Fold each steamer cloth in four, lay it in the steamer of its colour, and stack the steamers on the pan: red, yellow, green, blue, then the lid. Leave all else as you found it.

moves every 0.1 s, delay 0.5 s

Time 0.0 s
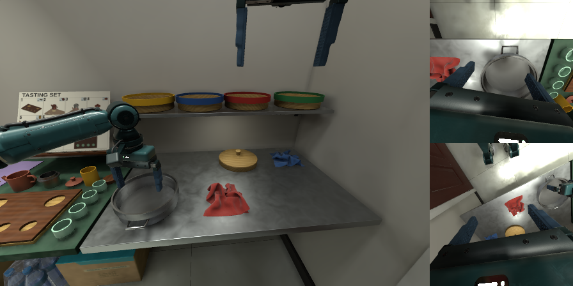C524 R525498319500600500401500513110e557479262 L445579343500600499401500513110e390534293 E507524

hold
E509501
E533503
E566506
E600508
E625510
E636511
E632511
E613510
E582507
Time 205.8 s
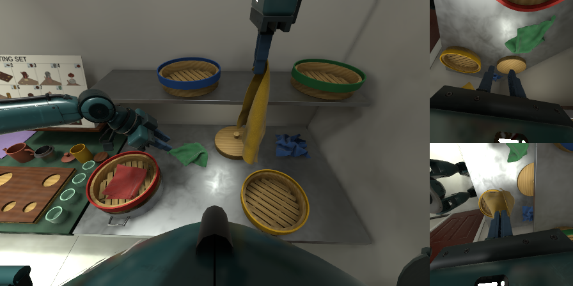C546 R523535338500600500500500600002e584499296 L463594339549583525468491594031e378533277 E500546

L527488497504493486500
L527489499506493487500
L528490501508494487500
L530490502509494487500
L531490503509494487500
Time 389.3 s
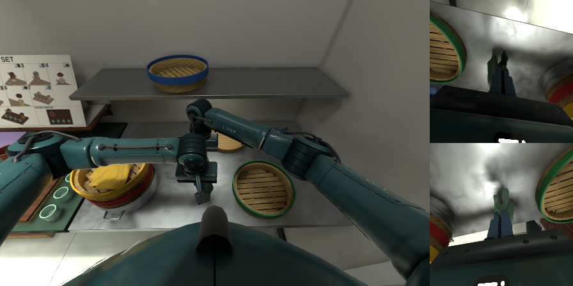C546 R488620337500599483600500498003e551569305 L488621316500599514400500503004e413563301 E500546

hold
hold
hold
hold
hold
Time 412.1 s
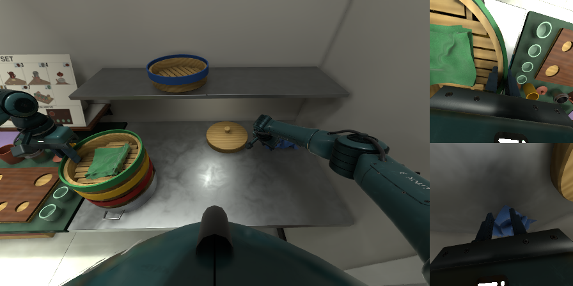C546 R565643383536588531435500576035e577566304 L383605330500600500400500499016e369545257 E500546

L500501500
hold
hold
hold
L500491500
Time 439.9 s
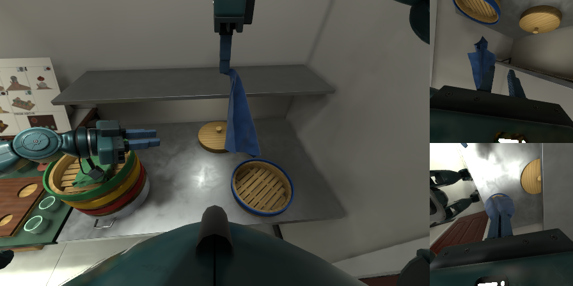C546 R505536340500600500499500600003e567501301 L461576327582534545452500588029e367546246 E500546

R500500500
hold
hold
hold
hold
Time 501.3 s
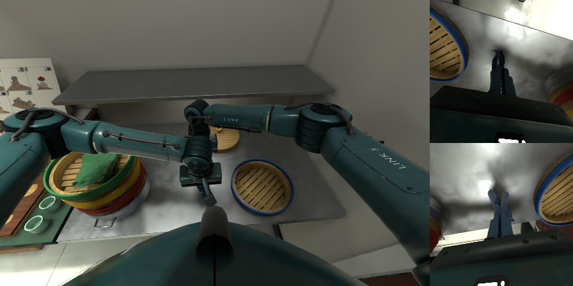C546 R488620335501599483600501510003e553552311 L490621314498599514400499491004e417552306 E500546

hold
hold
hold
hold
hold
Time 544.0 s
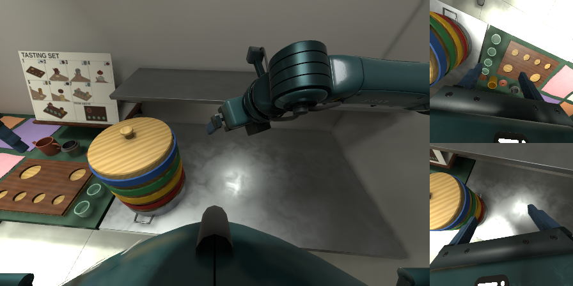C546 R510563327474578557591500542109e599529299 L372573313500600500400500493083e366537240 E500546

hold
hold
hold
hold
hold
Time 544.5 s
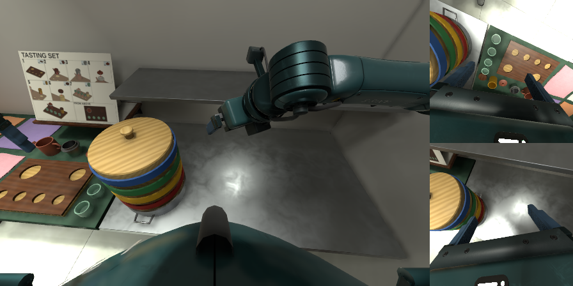C546 R510563327474578557591500542109e599529299 L372573313500600500400500493110e366537240 E500546

hold
hold
hold
hold
hold
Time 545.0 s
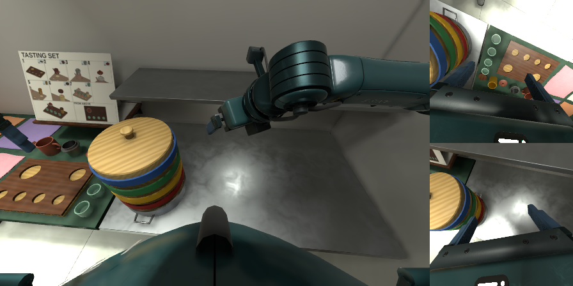C546 R510563327474578557591500542109e599529299 L372573313500600500400500493110e366537240 E500546

done
